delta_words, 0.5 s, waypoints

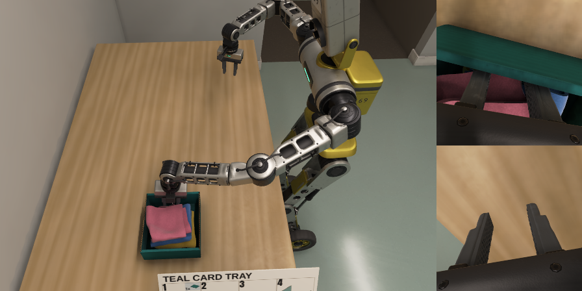R 54 996 1217, 1 100 0, -96 1 30, 40. L -176 1082 574, -11 99 0, 99 11 4, 37. Base. Camera 1128, 0 79 61, 100 0 0

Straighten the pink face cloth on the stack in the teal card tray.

L right 0 tipaway 0 close 12 B500500500
